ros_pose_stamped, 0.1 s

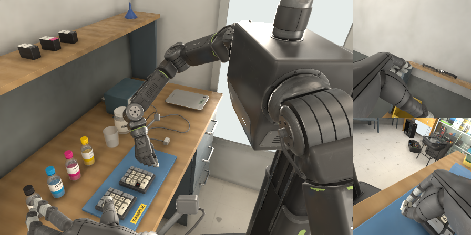R 342 -151 70, -39 0 -92, 2 100 -1, 4, tips 13 27 104, 13 50 106, 6 37 59, -8 34 53, -18 33 47. L 446 283 423, 51 -82 -27, -82 -38 -42, 81, tips 13 10 103, 18 -89 104, 3 -89 105, -11 -90 102, -24 -88 86. Base. Camera 323 513 732, -7 -82 -57, -100 6 3
right_pose: {position: {x: 0.3421, y: -0.1509, z: 0.0705}, orientation: {x: -0.011, y: -0.980, z: 0.003, w: 0.201}}
right_gripper: {position: 0.0041}
right_thumb: {thumb_x: 0.0127, thumb_y: 0.0270, thumb_z: 0.1045}
right_index: {index_x: 0.0134, index_y: 0.0501, index_z: 0.1057}
right_middle: {middle_x: 0.0055, middle_y: 0.0371, middle_z: 0.0594}
right_ring: {ring_x: -0.0079, ring_y: 0.0336, ring_z: 0.0528}
right_little: {little_x: -0.0183, little_y: 0.0329, little_z: 0.0474}
left_pose: {position: {x: 0.4459, y: 0.2826, z: 0.4235}, orientation: {x: 0.591, y: -0.532, z: 0.583, w: 0.166}}
left_gripper: {position: 0.0806}
left_thumb: {thumb_x: 0.0126, thumb_y: 0.0103, thumb_z: 0.1033}
left_index: {index_x: 0.0178, index_y: -0.0890, index_z: 0.1043}
left_middle: {middle_x: 0.0033, middle_y: -0.0895, middle_z: 0.1053}
left_ring: {ring_x: -0.0106, ring_y: -0.0901, ring_z: 0.1021}
left_little: {little_x: -0.0236, little_y: -0.0879, little_z: 0.0858}
base: {forward: 0.0000, left: 0.0000, turn_left: 0.000}

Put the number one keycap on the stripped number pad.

right_pose: {position: {x: 0.3557, y: -0.1363, z: 0.0703}, orientation: {x: -0.235, y: -0.951, z: -0.047, w: 0.194}}
right_gripper: {position: 0.0000}
right_thumb: {thumb_x: 0.0130, thumb_y: 0.0305, thumb_z: 0.1037}
right_index: {index_x: 0.0139, index_y: 0.0466, index_z: 0.1048}
right_middle: {middle_x: 0.0055, middle_y: 0.0371, middle_z: 0.0593}
right_ring: {ring_x: -0.0080, ring_y: 0.0336, ring_z: 0.0527}
right_little: {little_x: -0.0182, little_y: 0.0329, little_z: 0.0473}
left_pose: {position: {x: 0.4459, y: 0.2829, z: 0.4233}, orientation: {x: 0.591, y: -0.532, z: 0.583, w: 0.166}}
base: {forward: 0.0001, left: -0.0001, turn_left: 0.000}
